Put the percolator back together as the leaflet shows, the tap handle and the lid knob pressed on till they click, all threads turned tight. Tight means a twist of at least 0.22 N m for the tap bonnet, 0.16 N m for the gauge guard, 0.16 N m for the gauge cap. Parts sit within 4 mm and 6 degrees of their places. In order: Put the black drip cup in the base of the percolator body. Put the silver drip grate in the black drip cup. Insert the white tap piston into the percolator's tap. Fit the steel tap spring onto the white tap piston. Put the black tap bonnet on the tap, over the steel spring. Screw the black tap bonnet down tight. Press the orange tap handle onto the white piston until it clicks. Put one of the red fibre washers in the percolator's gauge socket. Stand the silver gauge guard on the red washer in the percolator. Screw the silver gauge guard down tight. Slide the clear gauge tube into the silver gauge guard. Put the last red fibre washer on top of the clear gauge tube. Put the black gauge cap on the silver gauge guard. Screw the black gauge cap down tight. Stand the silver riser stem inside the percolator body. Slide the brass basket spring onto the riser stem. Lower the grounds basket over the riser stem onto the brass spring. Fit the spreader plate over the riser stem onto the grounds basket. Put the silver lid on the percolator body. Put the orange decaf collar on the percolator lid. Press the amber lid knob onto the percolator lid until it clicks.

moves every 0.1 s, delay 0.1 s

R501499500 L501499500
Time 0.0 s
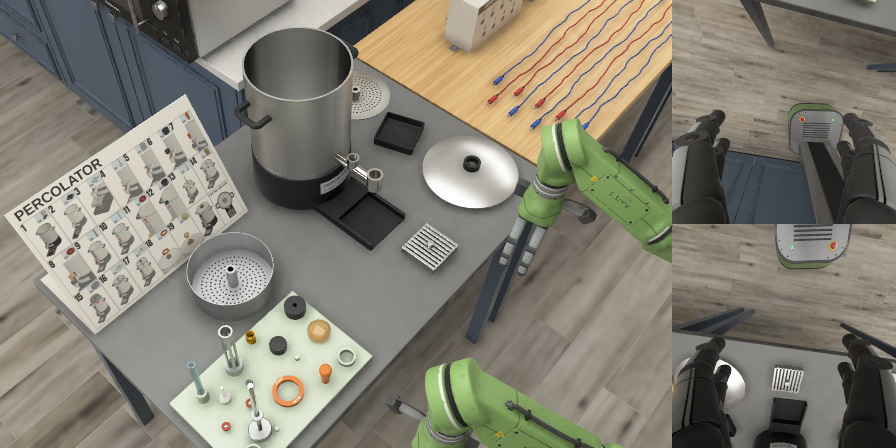C554 R597767439500600500447500415126t518426647i518574647m482574647r482426647e660729402 L543767335500600500553500585126t518574647i518426647m482426647r482574647e612730312

R501501502t500506500i500494500m500494500r500506500 L497497500500501500500
R502503506t500512500i500489500m500489500r500511500 L490494500500502501500
R503509512500499501500t500511500i500489500m500489500r500511500 L480490500501505501500
R504515519t500509499i500490499m500490499r500510499 L469487501501509502500
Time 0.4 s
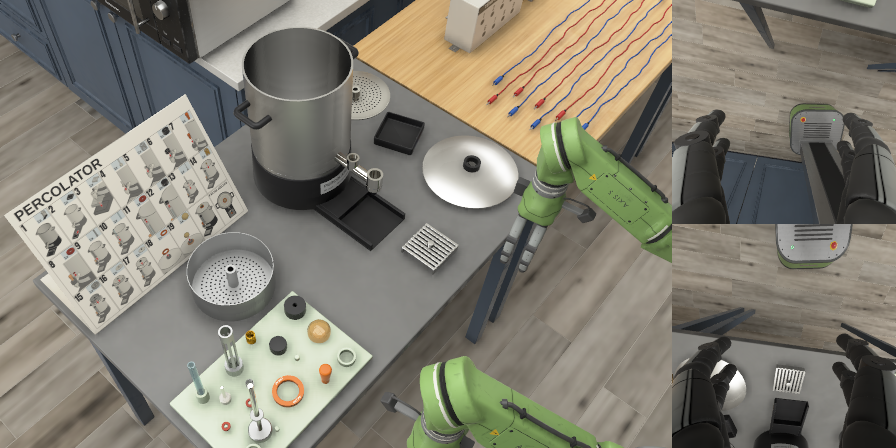C554 R598768441500600500447500415114t518435647i518565647m482565647r482435647e660729403 L540765335499600500555500583126t518574647i518426647m482426647r482574647e610729312

R506523526501498501500t500506500i500489500m500489500r500511500 L463483500501513502500
R508528532501497500500t500505500i500489500m500489500r500511500 L462480498501517502500
R509530534501496500500t500505500i500488500m500488500r500512500 L462477497501519501500
R509528534500496500500t500507500i500489500m500489500r500511500 L462477497500519501500
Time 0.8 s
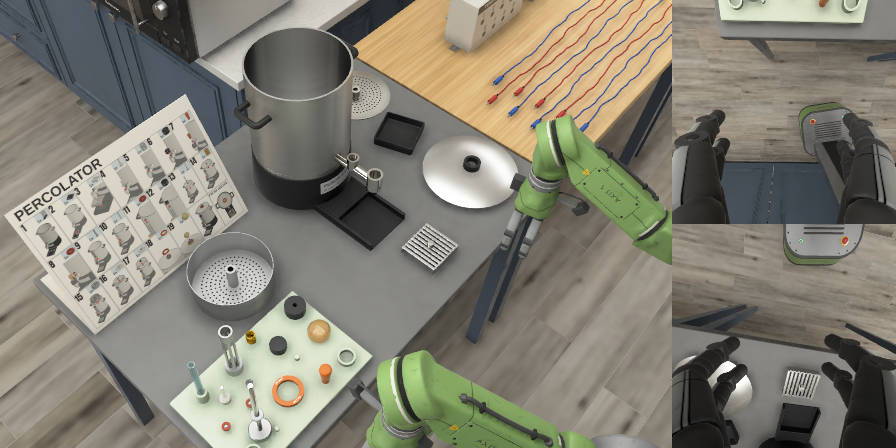C554 R600778453500600500450500414092t518444647i518552647m482552647r482448647e660735407 L525759335498600502571500571126t518574647i518426647m482426647r482574647e597725315

R508525527500497500500t500508500i500489500m500489500r500511500 L463477497500518500500e463474505
R506522520t500508500i500488500m500488500r500512500 L464478496499515500500e465471505
R504515511t500509500i500488500m500488500r500512500 L470483497499511500500e472475504
R502507504t500509500i500488500m500488500r500512500e500504502 L479491497499507501500e480485503
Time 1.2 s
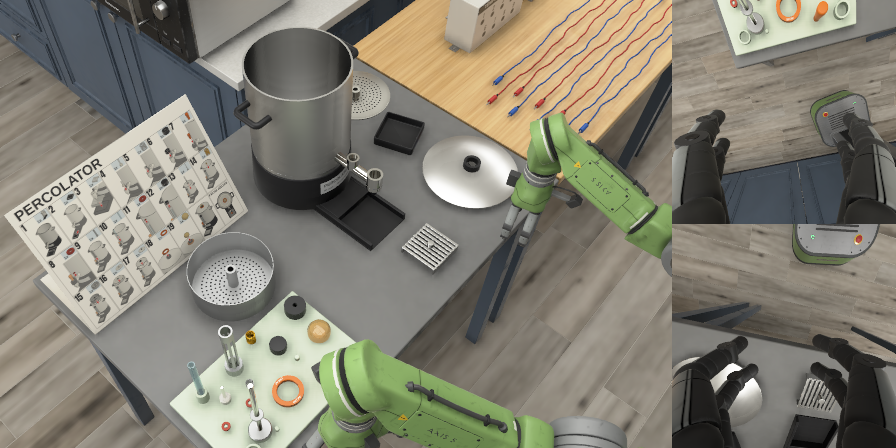C554 R602788463500600499453499412069t518453647i518538647m482538647r482462647e659738412 L510750334501600501585499553126t518574647i518426647m482426647r482574647e582714316

Rt500509500i500488500m500488500r500512500 L489496498499504501500
Rt500511500i500488500m500488500r500512500
Rt500512500i500487500m500487500r500513500 L500499499
Rt500512500i500494500m500494500r500506500 L501499500
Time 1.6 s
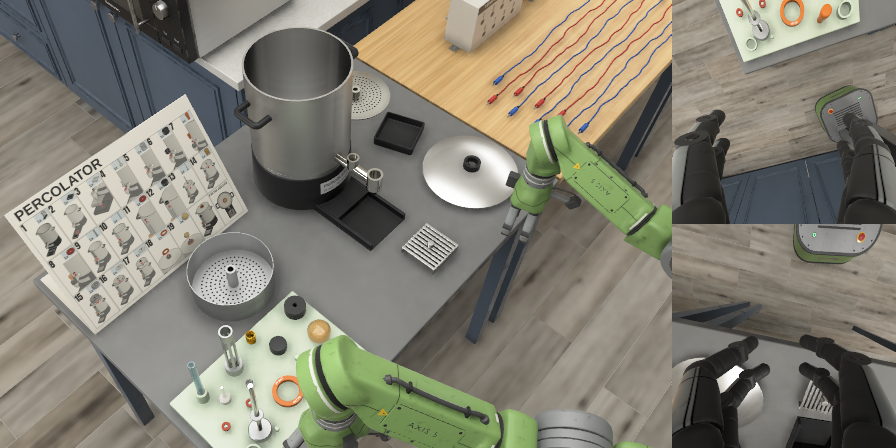C554 R602789463500600500453500412042t518466647i518524647m482524647r482476647e659739412 L505749334501600500588500548126t518574647i518426647m482426647r482574647e577710317

Rt500512500i500495500m500495500r500505500 L501499500
Rt500506499i500498499m500498499r500502499
Rt500508497i500484494m500484494r500516494
R502499500t500503500i500499500m500499500r500501500 L502498499
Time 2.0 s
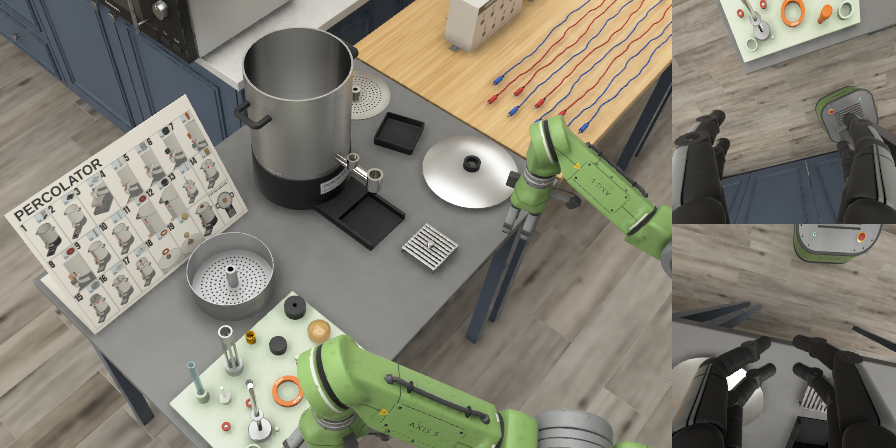C554 R602789463500600500453500412022t518479646i518517646m482517646r482483646e659739412 L505749334500600500588500548126t518574647i518426647m482426647r482574647e577710317

Rt500503501
hold
R501499499t500508497i500488495m500488495r500512495
Rt500501500i500501500m500501500r500499500
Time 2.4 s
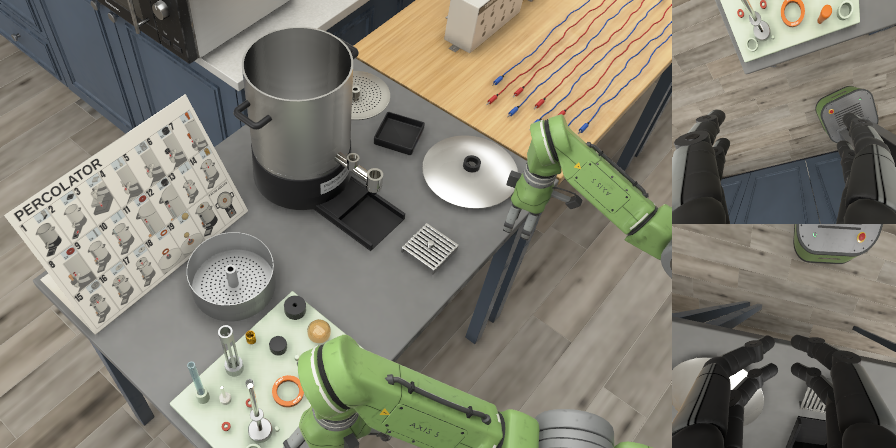C554 R602789463500600500453500412017t518483646i518516646m482516646r482484646e659739412 L505748334500600500588500548126t518574647i518426647m482426647r482574647e577710317

L502499500
R501494500 L502494500
R501486500e499487501 L502487500e499488501
R502478500e499478501 L501478499e498479500
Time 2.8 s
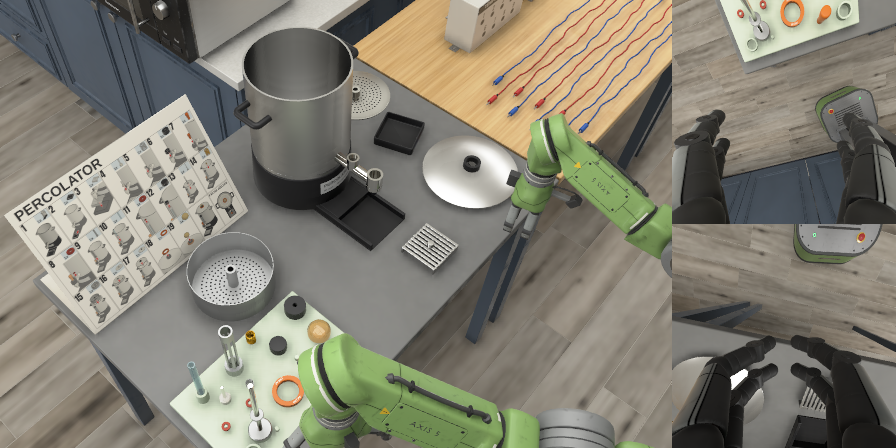C554 R602787463500600500453500412016t518484646i518516646m482516646r482484646e659739412 L505747334500600500588500548126t518574647i518426647m482426647r482574647e577709317

R502473499e499473501 L501471499e498473500
R502470499e498473501 L502469499e498471501
R501472499e498474502 L502472500e499473501
R500475500e498475502 L501475500e498475501
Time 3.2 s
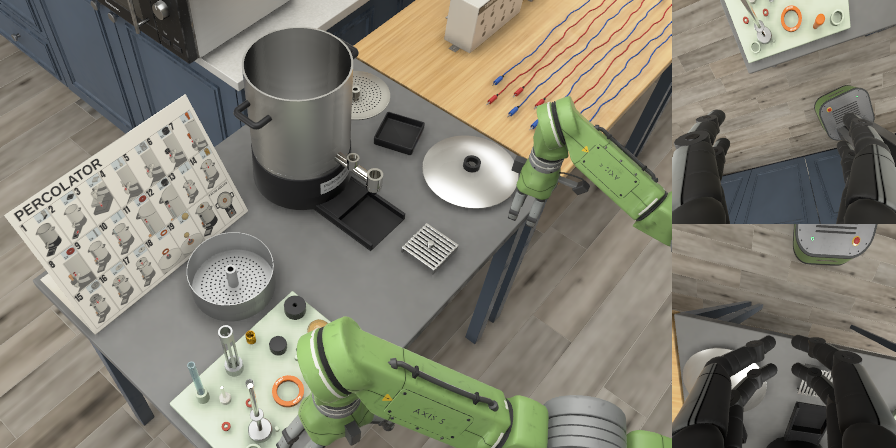C554 R603776463500600500453500412017t518484646i518516646m482516646r482484646e659729412 L505736334500600500588500548126t518574647i518426647m482426647r482574647e577699317

R500477500e498476501 L501476500e498477501
R501478500e499477501 L501477500e498478501
R501484500e499481501 L501484500e499484500
hold
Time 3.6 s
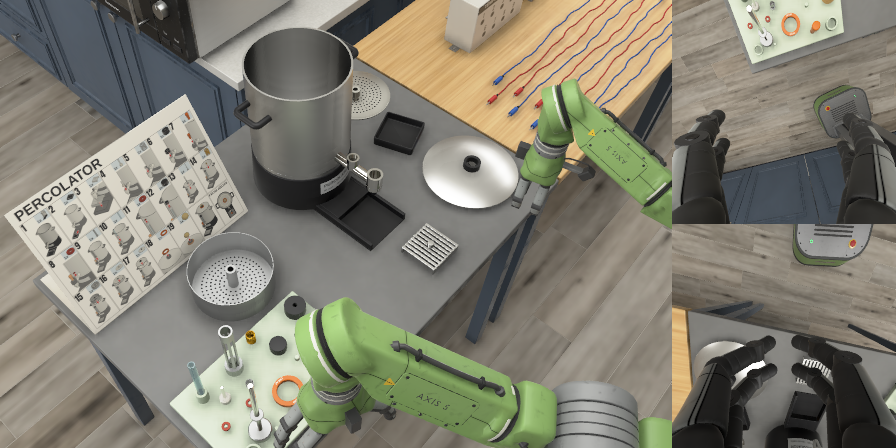C554 R602767463500600500453500412017t518484646i518516646m482516646r482484646e659719412 L505727334500600500588500548126t518574647i518426647m482426647r482574647e577689317

hold
hold
hold
hold
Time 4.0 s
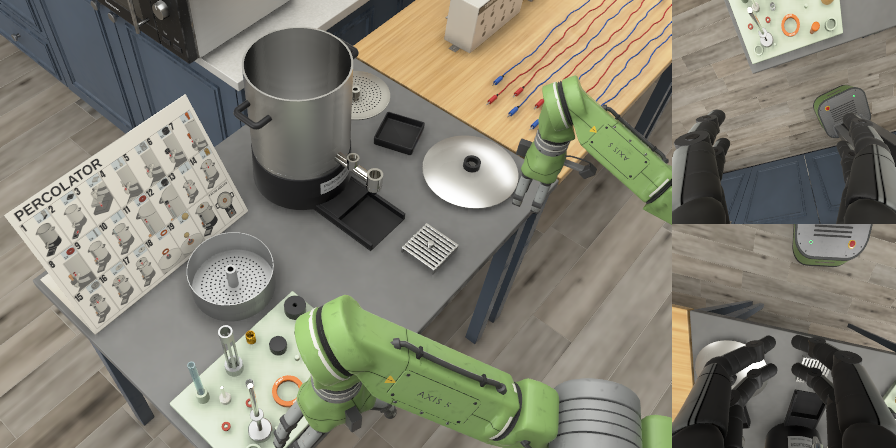C554 R602766463500600500453500412017t518484646i518516646m482516646r482484646e659717412 L505726334500600500588500548126t518574647i518426647m482426647r482574647e577687317

R502499499
B504498501
B511494502
B518490503
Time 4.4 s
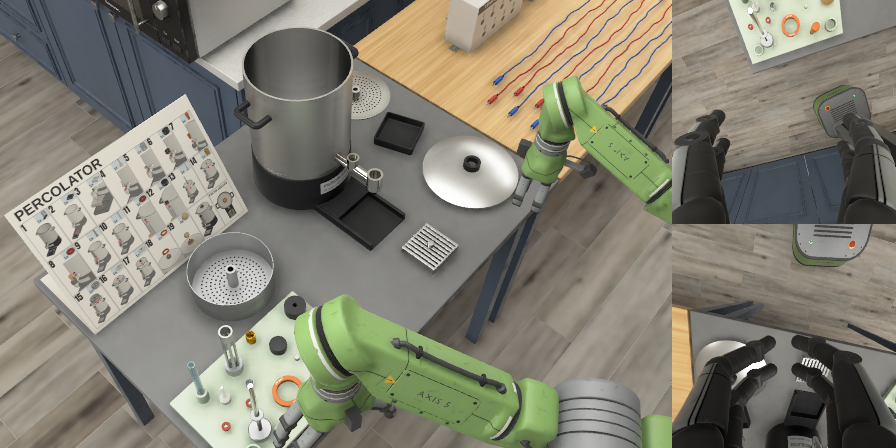C554 R602766464500600500453500412017t518484646i518516646m482516646r482484646e659717412 L505726334500600500587500548126t518574647i518426647m482426647r482574647e577687317

B525486503
B532482504
B539479506
B543477507
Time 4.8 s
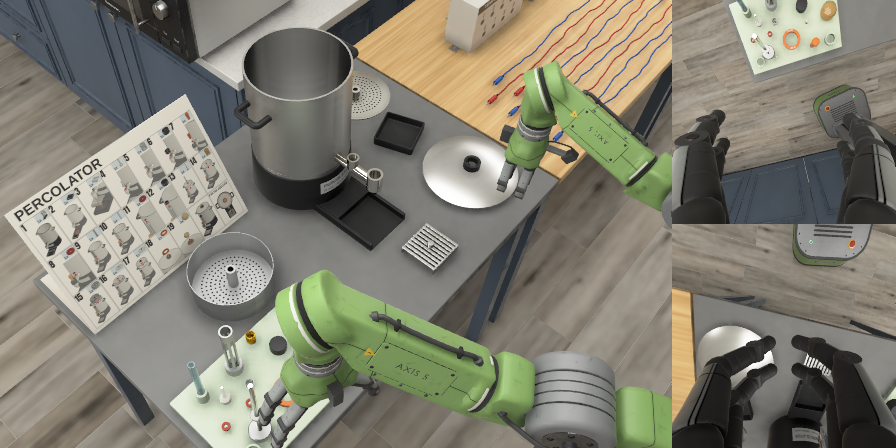C554 R594766474500600500454500411017t518484646i518516646m482516646r482484646e652717422 L499726343500600500587500549126t518574647i518426647m482426647r482574647e571687326

B548474507
B551472507
B553471508
B555471508
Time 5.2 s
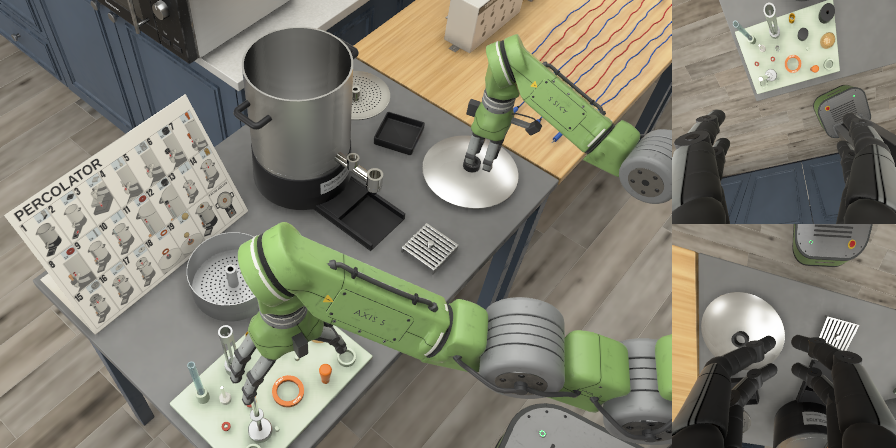C554 R580766492500600500456500410017t518484646i518516646m482516646r482484646e640717440 L487726359500600500586500551126t518574647i518426647m482426647r482574647e561687343

B556470508
B555470508
B553471508
B551473508
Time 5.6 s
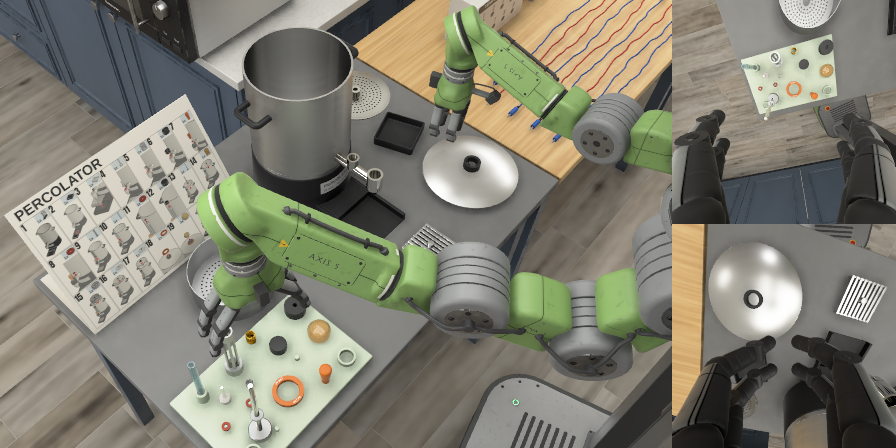C554 R564767512500600500458500409017t518484646i518516646m482516646r482484646e625717461 L474726378500600500585500553126t518574647i518426647m482426647r482574647e548687363

B547475507
B543476507
B538479506
B532483505
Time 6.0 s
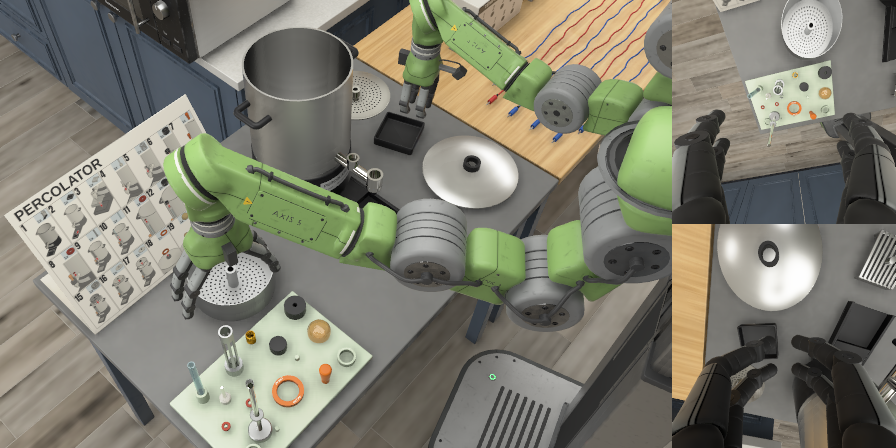C554 R550767529500600500460500409017t518484646i518516646m482516646r482484646e612717480 L463726392500600500584500555126t518574647i518426647m482426647r482574647e537687379

B525487503
B518490502
B510494502
hold
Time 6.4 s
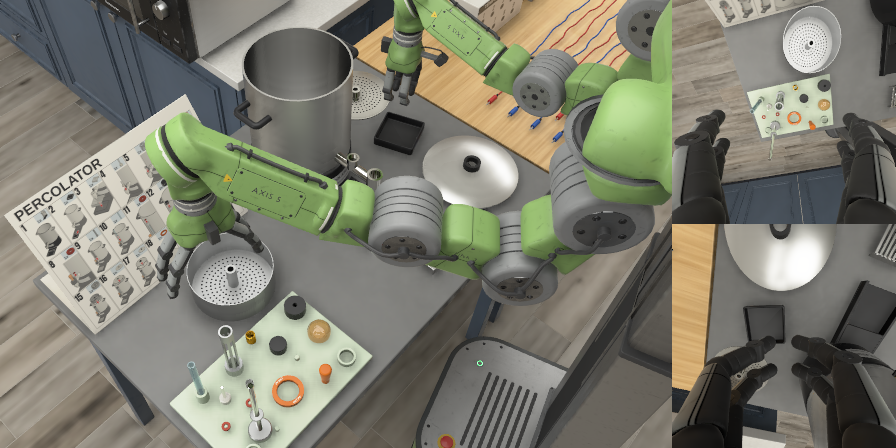C554 R543767537500600500460500408017t518484646i518516646m482516646r482484646e604717490 L456726400500600500583500556126t518574647i518426647m482426647r482574647e530687389

hold
hold
hold
hold
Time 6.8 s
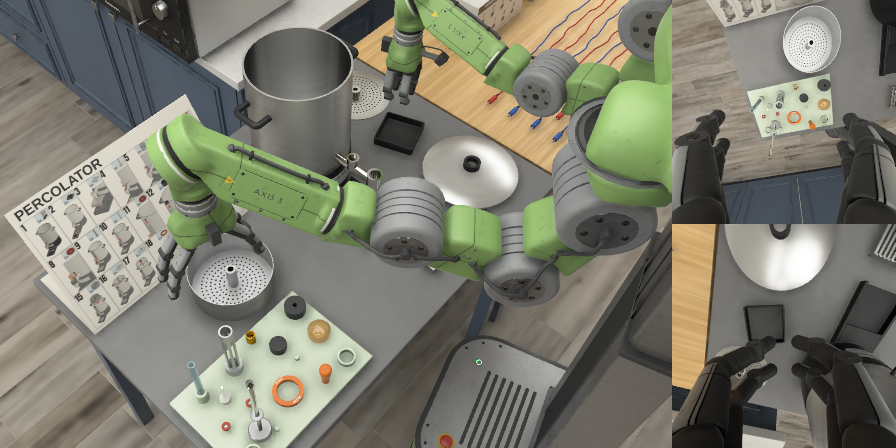C554 R543766537500600500461500408017t518484646i518516646m482516646r482484646e603717491 L457726399500600500583500556126t518574647i518426647m482426647r482574647e530687389

hold
L501499501
hold
hold
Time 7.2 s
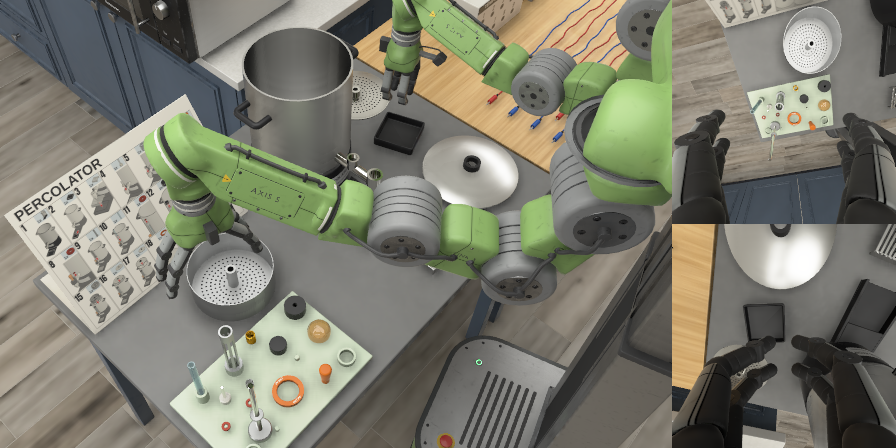C554 R542767537500600500461500408017t518484646i518516646m482516646r482484646e603717491 L456726400500600500583500556126t518574647i518426647m482426647r482574647e530687389

hold
hold
hold
hold
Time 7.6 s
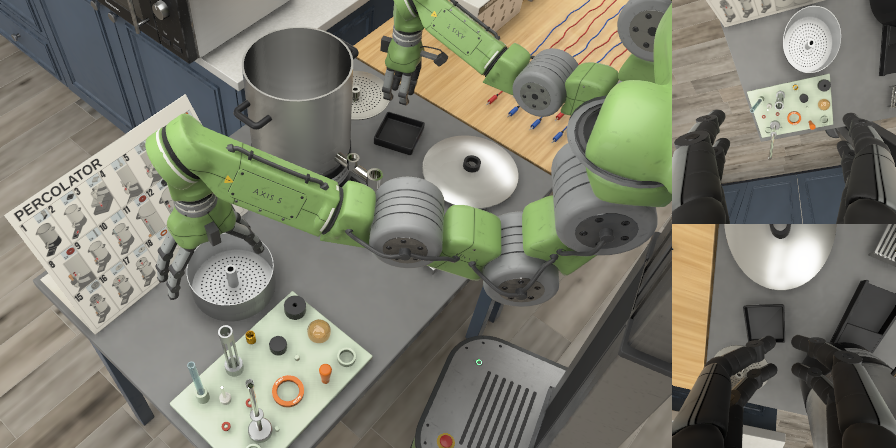C554 R543766537500600500461500408017t518484646i518516646m482516646r482484646e603717491 L457726399500600500583500556126t518574647i518426647m482426647r482574647e530687389

hold
hold
hold
hold
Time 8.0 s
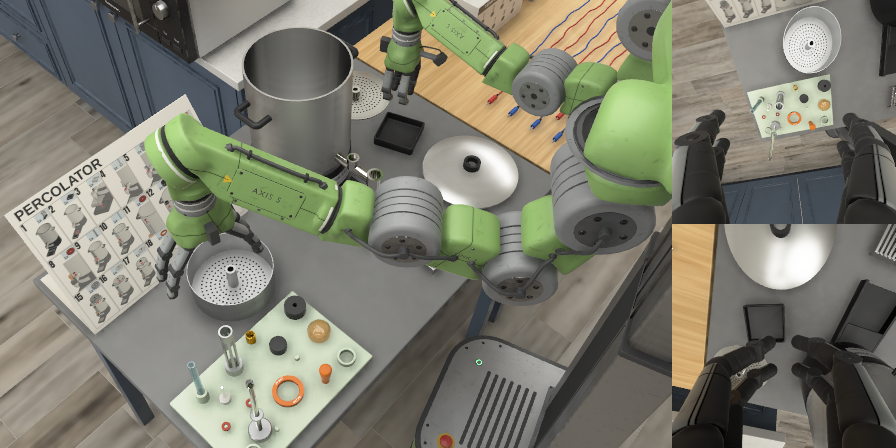C554 R542766537500600500461500408017t518484646i518516646m482516646r482484646e603717491 L457726400500600500583500556126t518574647i518426647m482426647r482574647e530687389

hold
hold
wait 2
R501506500
R501513500
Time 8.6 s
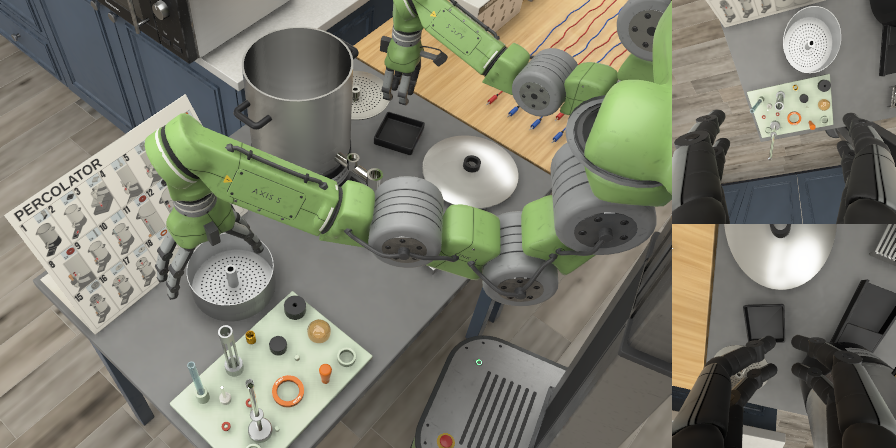C554 R542766537500600500461500408017t518484646i518516646m482516646r482484646e603717491 L457726400500600500583500556126t518574647i518426647m482426647r482574647e530687389

R501525500
R501535500
R500546499
R499550499
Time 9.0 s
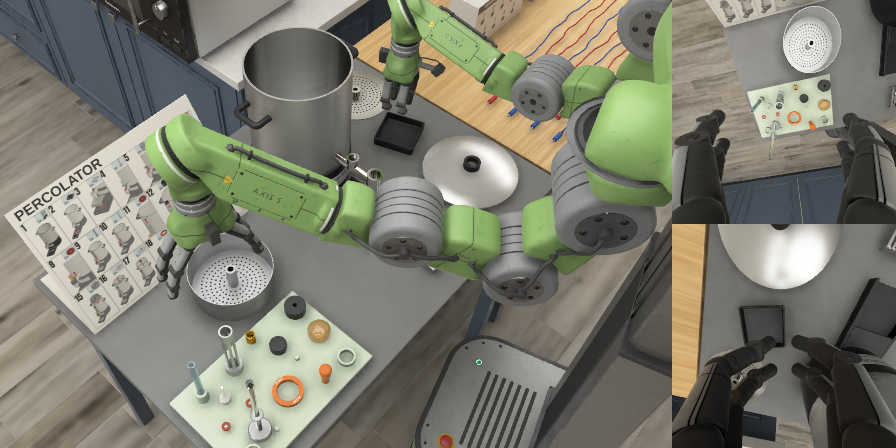C554 R542776537500600500461500408017t518484646i518516646m482516646r482484646e603721491 L457726399500600500583500556126t518574647i518426647m482426647r482574647e530687389

R499549499
R500542500
R500532499
R501522499
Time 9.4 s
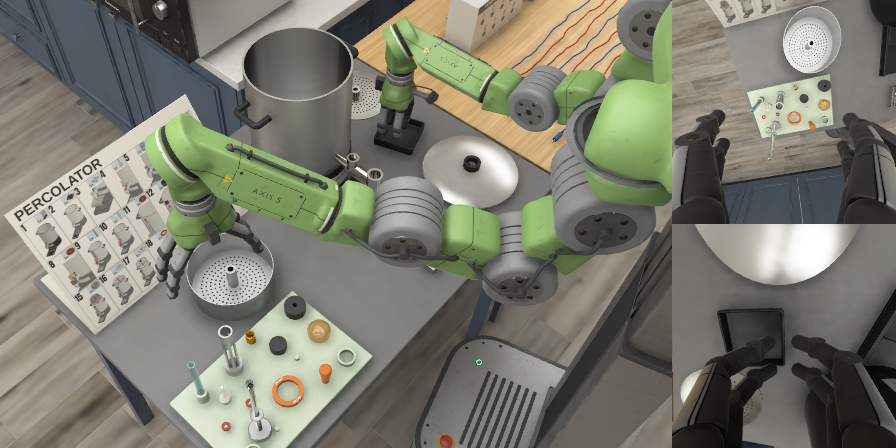C554 R542795537501600500461500408017t518484646i518516646m482516646r482484646e603727491 L457726400500600500583500556126t518574647i518426647m482426647r482574647e530687389

R500510500
R501503500
hold
hold
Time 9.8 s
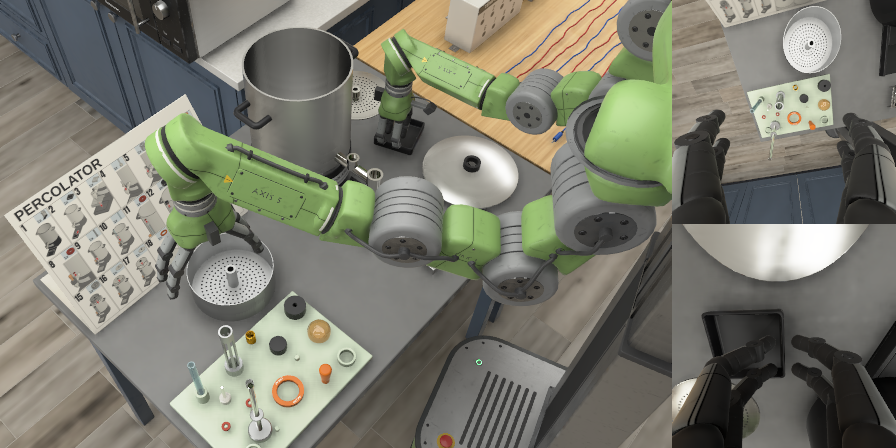C554 R541801537500600500461500408017t518484646i518516646m482516646r482484646e603729491 L457726399500600500583500556126t518574647i518426647m482426647r482574647e530687389

hold
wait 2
R501507500
R500514500
R500516500
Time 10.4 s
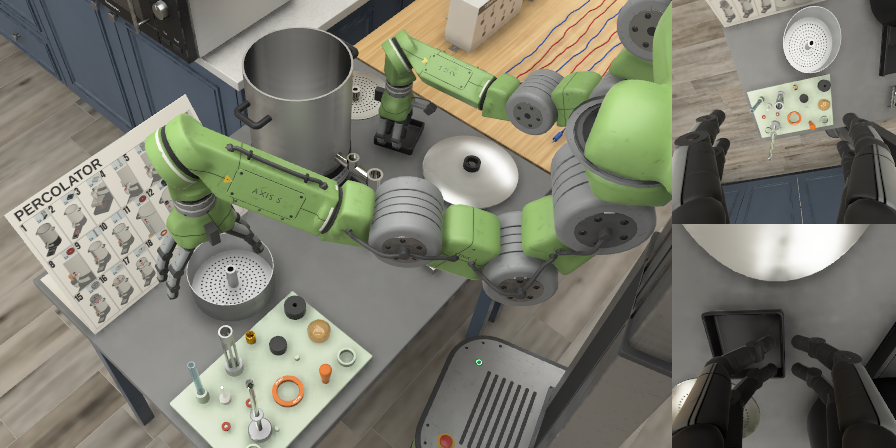C554 R541802537500600500460500408017t518484646i518516646m482516646r482484646e603729491 L457726399500600500583500556126t518574647i518426647m482426647r482574647e530687389

R500513499
R501508499
hold
hold
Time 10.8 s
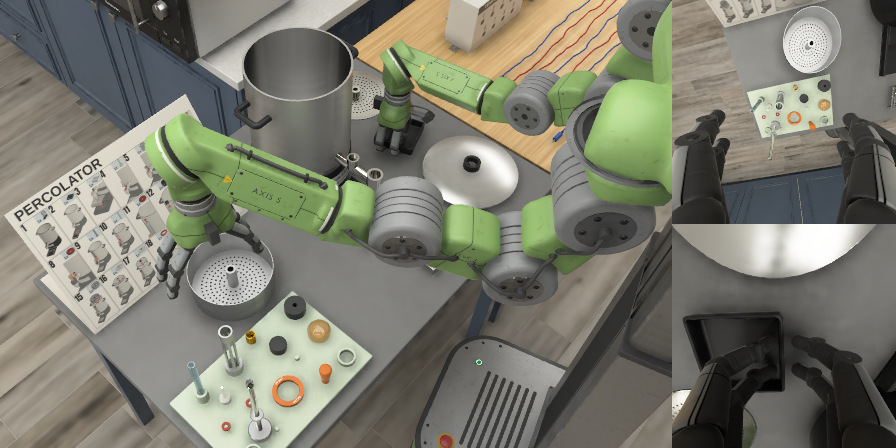C554 R541808537500600500461500408017t518484646i518516646m482516646r482484646e602730491 L457726400500600500583500556126t518574647i518426647m482426647r482574647e530687389

Rt500502500i500498500m500498500r500502500
Rt500505500i500496500m500496500r500504500
Ri500496500m500496500r500504500
Rt500505500i500496500m500496500r500505500
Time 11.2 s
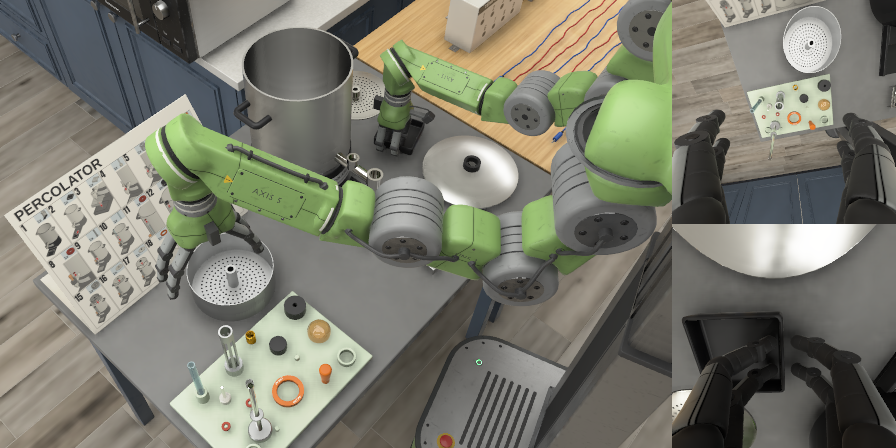C554 R541808537500600500461500408013t518486646i518515646m482515646r482485646e602730491 L457726399500600500583500556126t518574647i518426647m482426647r482574647e530687389

Rt500505500i500495500m500495500r500505500
Rt500505500r500505500
Rt500505500i500495500m500495500r500505500
Rt500499500i500499500m500495500r500505500
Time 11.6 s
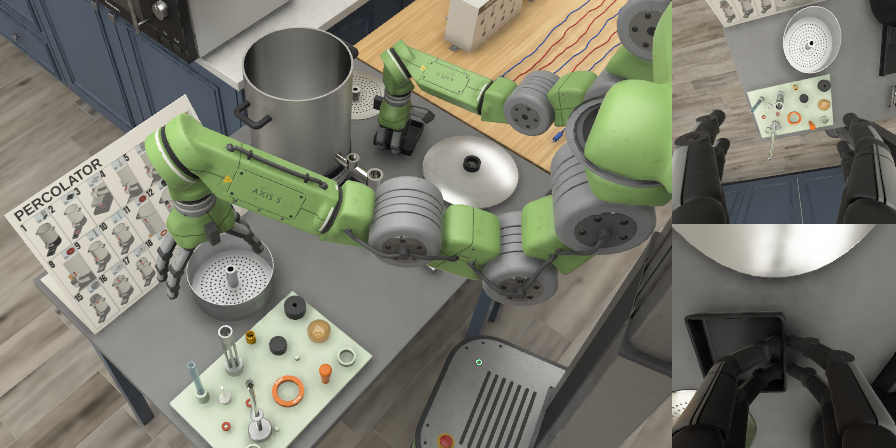C554 R541808537500600500461500408003t518492647i518510647m482510647r482491647e602730491 L457726400500600500583500556126t518574647i518426647m482426647r482574647e530687389

Rt500506497i500491496m500491496r500509496
Rt500519490i500474485m500474485r500525485
Rt500529481i500461472m500461471r500538471
Rt500530479i500459468m500459467r500541467
Rm500459468r500540468
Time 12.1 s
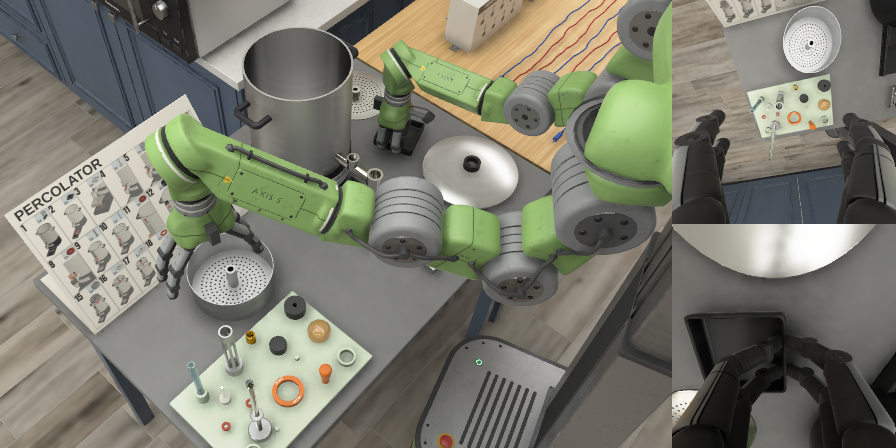C554 R541808537500600500461500408000t518494646i518508646m482507646r482494646e602730491 L457726400500600500583500556126t518574647i518426647m482426647r482574647e530687389

Rm500460469r500540469
hold
Rt500528481
hold
R501498500
R502493499500499500500
R502487497
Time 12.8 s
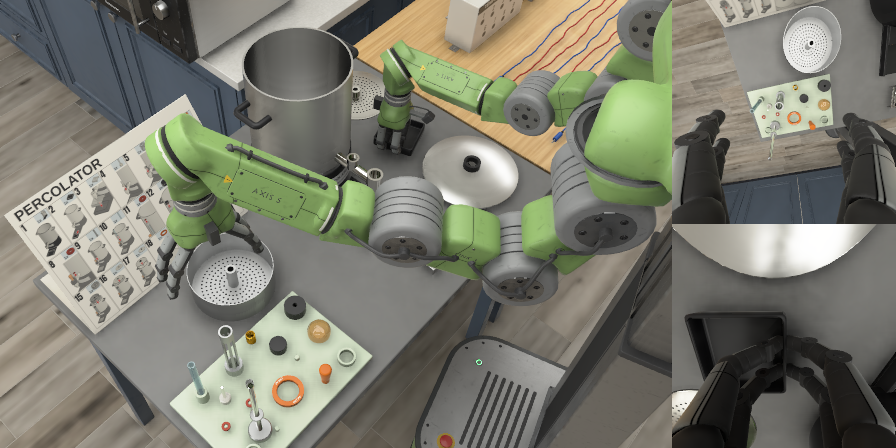C554 R541808537500600500461500408000t518495645i518508646m482507646r482494646e602730491 L457726400500600500583500556126t518574647i518426647m482426647r482574647e530687389

R503484488500497500500
R506486478500494500500
R508489465500488500500
R509491458500484500500
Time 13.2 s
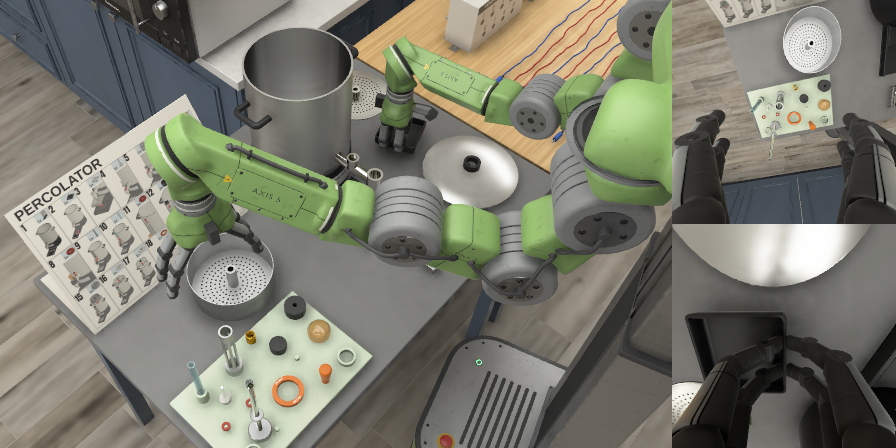C554 R542803533500600500465500406000t518495645i518508646m482507646r482494646e605731488 L457726400500600500583500556126t518574647i518426647m482426647r482574647e530687389

R508492457500482499500
R506493460500481499500
R504495465499481500500
R504497468499480500500
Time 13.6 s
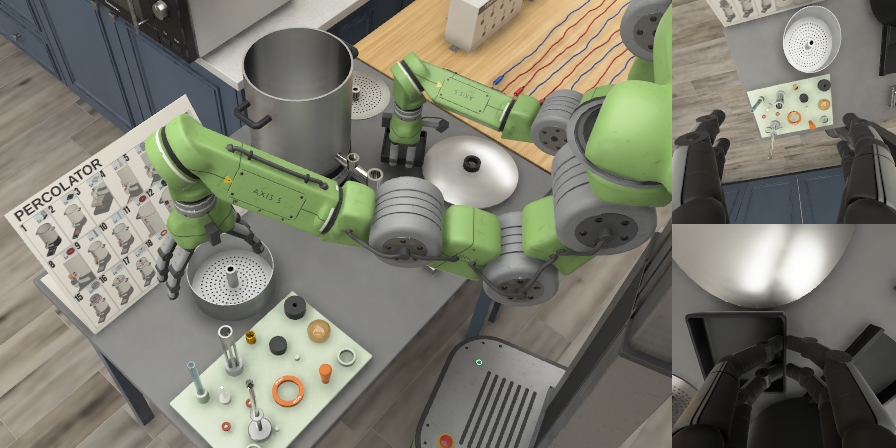C554 R545799516500600501488501401000t518495645i518508646m482507646r482494646e613732479 L457726399500600500583500556126t518574647i518426647m482426647r482574647e530687389

R504497470499480500500
R504497470500480500500
R505496469500481500500
R506497469500481500500
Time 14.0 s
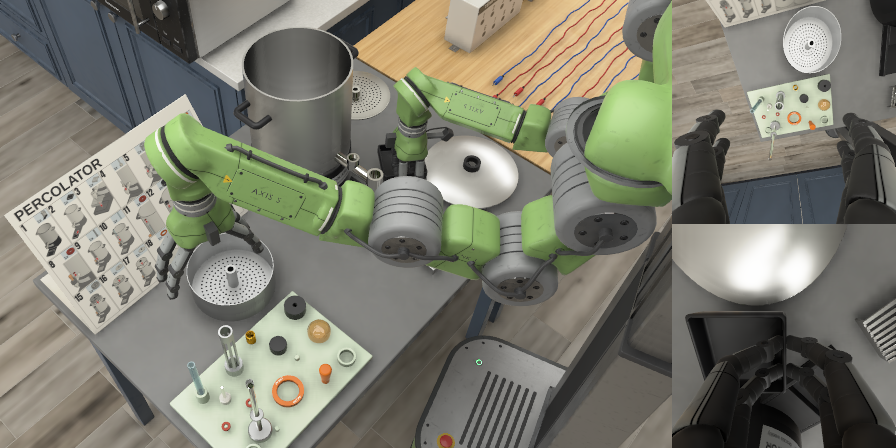C554 R546798503500600500517500401000t518495645i518508646m482507646r482494646e618732474 L457726400500600500583500556126t518574647i518426647m482426647r482574647e530687389

R506497468499481500500
R506498467499480500500
R504498466499480500500
R501499467500481500500
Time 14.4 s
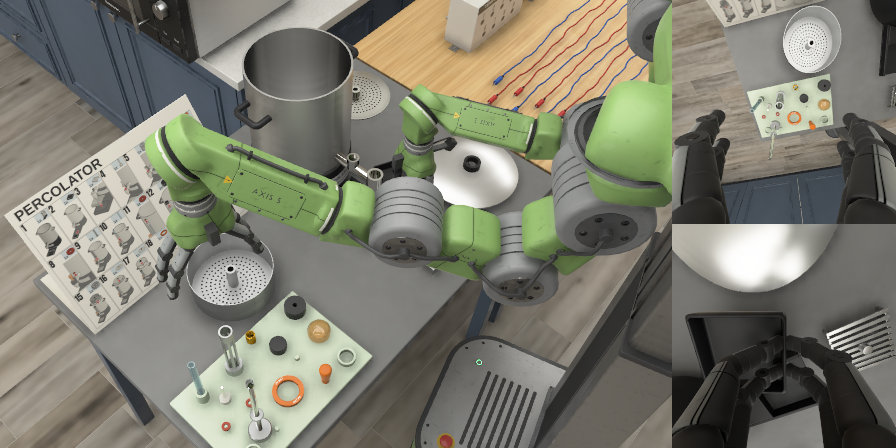C554 R548797490500600500543500410000t518495645i518508645m482507646r482494646e623732471 L457726399500600500583500556126t518574647i518426647m482426647r482574647e530687389

R495499467500481500500
R489500469499482500500
R483502473499484500500
R480504479499488500500e479495499
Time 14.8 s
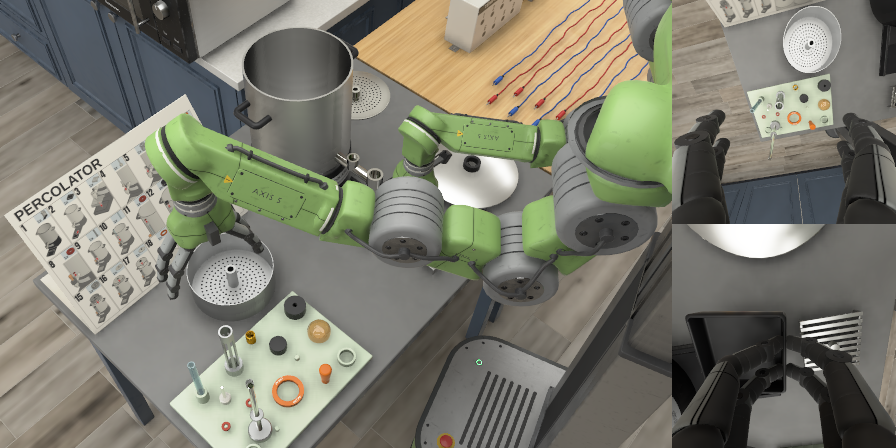C554 R546797476500600500566500425000t518495645i518508645m482507646r482494646e623732470 L457726399500600500583500556126t518574647i518426647m482426647r482574647e530687389

R485507488500493500500
R492508495500497501500
hold
R501501500
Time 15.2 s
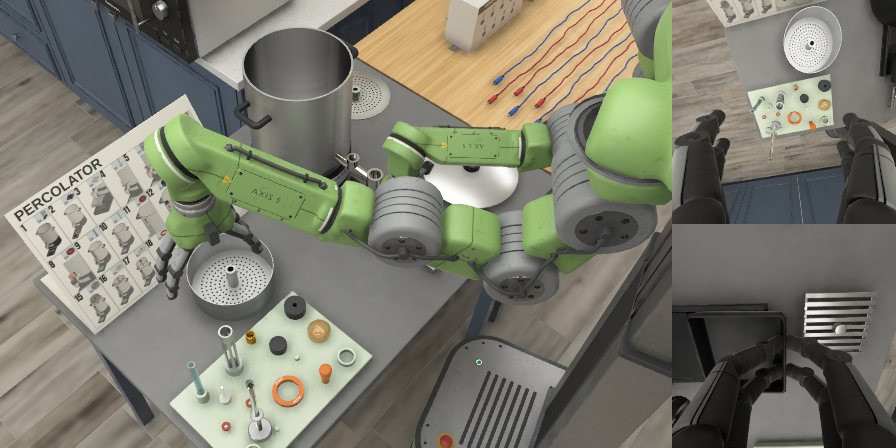C554 R540800470501600501574500433000t518495645i518508645m482507646r482494646e617731469 L457726399500600500583500556126t518574647i518426647m482426647r482574647e530687389

hold
hold
hold
hold
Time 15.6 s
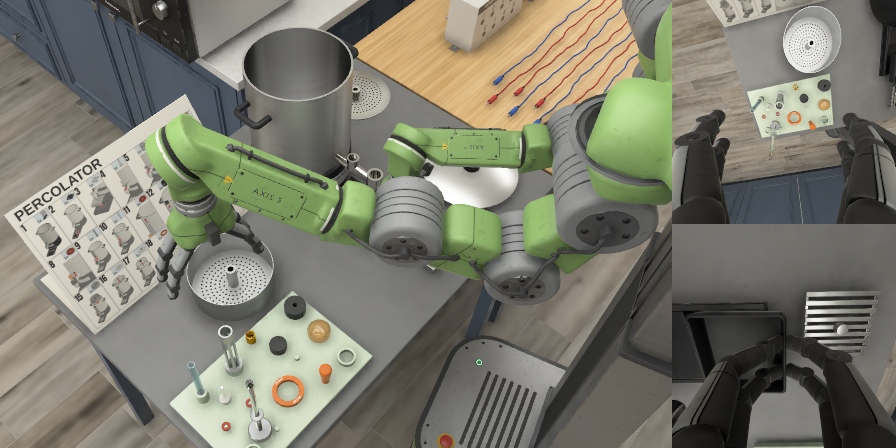C554 R540801470500600500574500433000t518495645i518508645m482507646r482494646e617731469 L457726399500600500583500556126t518574647i518426647m482426647r482574647e530687389

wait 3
R501501500
R502504501
R502507501
R502510501
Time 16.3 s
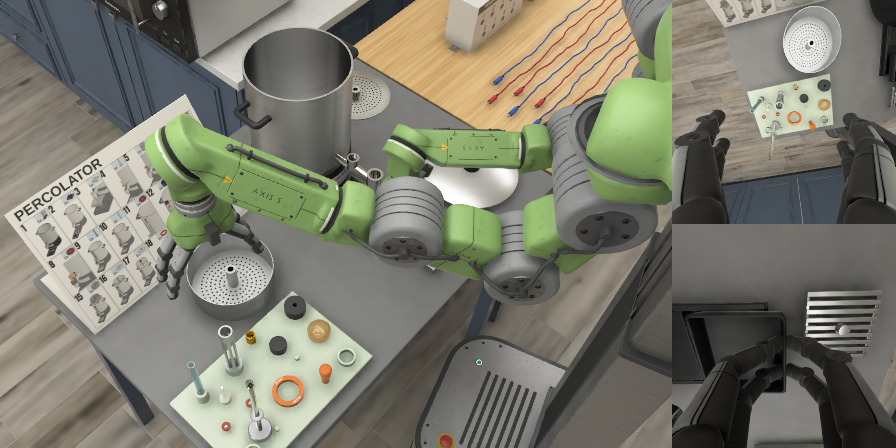C554 R540802470500600500574500433000t518495645i518508645m482507646r482494646e617731469 L457726399500600500583500556126t518574647i518426647m482426647r482574647e530687389

R501512500
R502513500
R502510500t500527482i500459469m500459467r500540468
R502507501t500525484
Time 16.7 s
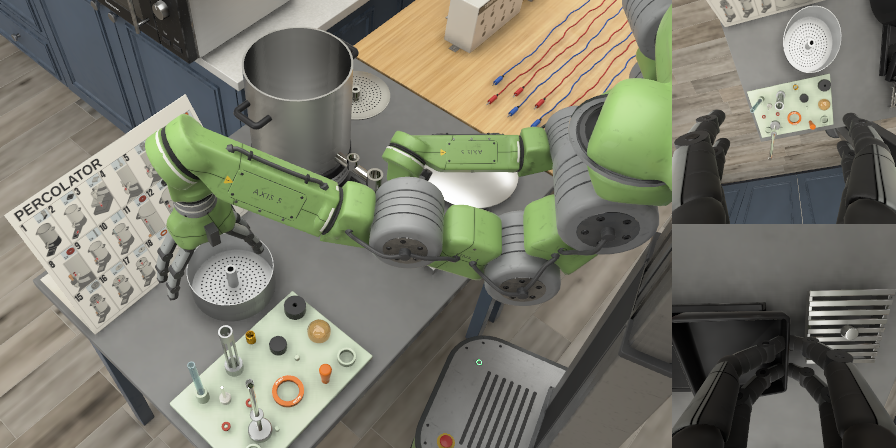C554 R540806470500600501574501433000t519497644i518509646m482508646r482495645e616732469 L457726399500600500583500556126t518574647i518426647m482426647r482574647e530687389

hold
hold
R501500501500500500500
Rm500457465r500539469
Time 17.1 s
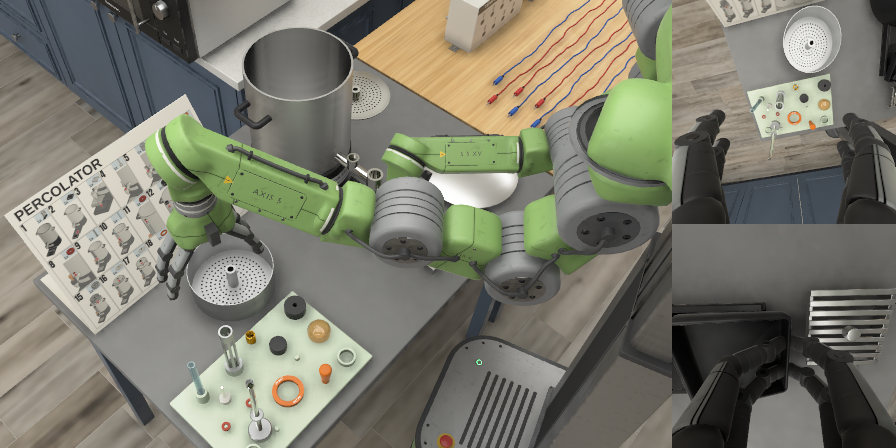C554 R540806470500600502574501433000t519497644i518509646m482508646r482495645e616732469 L457726399500600500583500556126t518574647i518426647m482426647r482574647e530687389

hold
R501501501
hold
R501500500500500500500
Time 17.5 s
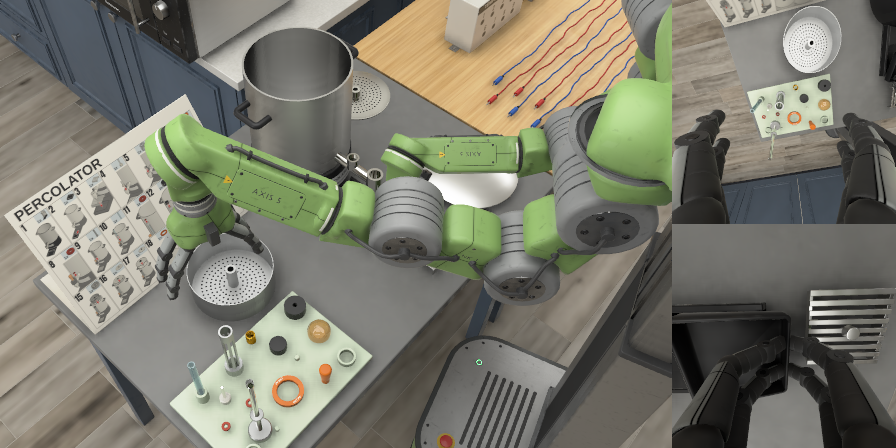C554 R540806470501600502574501433000t519497644i518509646m482508646r482495645e616732469 L457726399500600500583500556126t518574647i518426647m482426647r482574647e530687389

hold
R501500501
Rt500524485i500457468r500539470
R501499500500500500500
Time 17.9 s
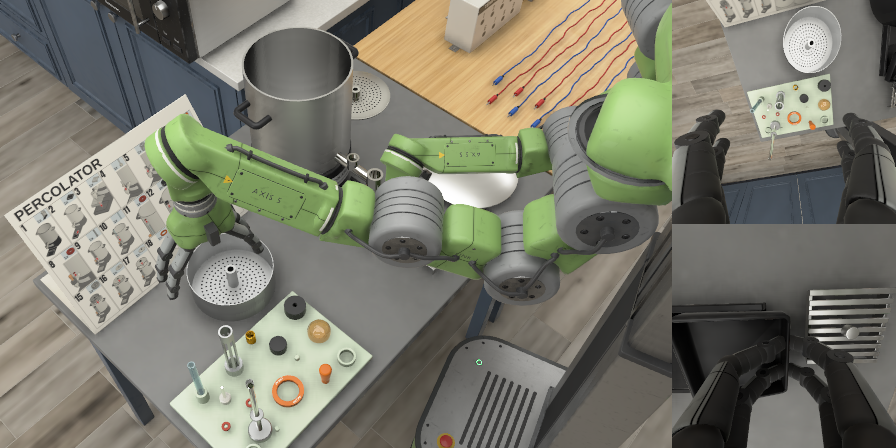C554 R540805470501600503574501432000t519496644i518509646m482508646r482495645e615732469 L457726399500600500583500556126t518574647i518426647m482426647r482574647e530687389

hold
Ri500457466m500457464
hold
Rt500526484i500458468m500458466r500539470
